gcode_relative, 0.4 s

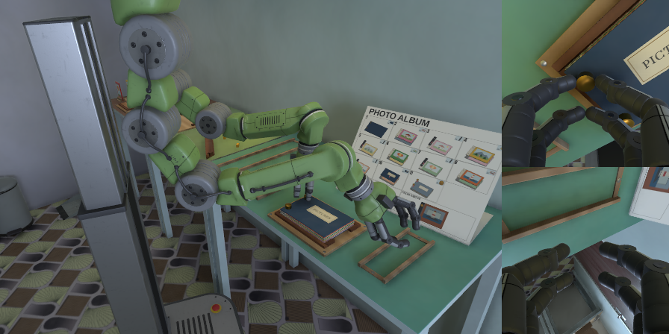R 556 -399 110, 63 -26 -73, 77 33 54, 30, tips 18 -23 147, 18 22 146, -18 22 146, -18 -23 146. L 449 -72 49, -8 4 -100, -39 -92 0, 18, tips 20 17 147, 18 -17 147, -18 -7 143, -18 8 143. Base. Camera 68 -895 611, 23 86 -46, 96 -28 -5

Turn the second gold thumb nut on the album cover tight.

T1 G91 G1 X0.0 Y0.0 Z0.0 A0.0 B0.0 C0.0 S30.1
T2 G91 G1 X0.0 Y0.0 Z0.0 A0.0 B0.0 C0.0 S29.5
T2 M100 (thumb) -1.0 4.8 0.1
T2 M100 (index) 0.0 -5.4 0.1
T2 M100 (middle) 0.0 -13.3 3.1
T2 M100 (ring) 0.0 12.4 3.1
